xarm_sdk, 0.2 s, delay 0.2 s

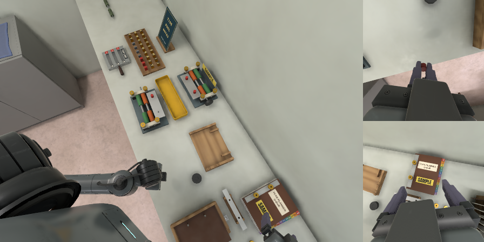R 330 -300 201, 57 0 -82, 0 -100 0, 94. L 166 142 121, -1 -1 -100, -77 -63 1, 15. Base. Head 42 69. Camera 202 37 902, 27 24 -93, 66 -75 0
right.set_servo_cartesian([330.2, -299.7, 201.3, 179.9, -34.9, 0.1])
right.set_gripper_position(850)
left.set_servo_cartesian([165.6, 142.0, 120.5, 179.2, -0.2, -50.7])
left.set_gripper_position(133)
base.move(0.0, 0.0, 0.0)
head.move(41.5, 68.8)

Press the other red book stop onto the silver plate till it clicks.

right.set_servo_cartesian([330.3, -300.0, 201.8, 179.9, -34.9, 0.1])
left.set_servo_cartesian([242.7, 219.8, 118.5, 180.2, 0.1, -53.4])
left.set_gripper_position(0)
base.move(0.0, 0.1, 0.0)
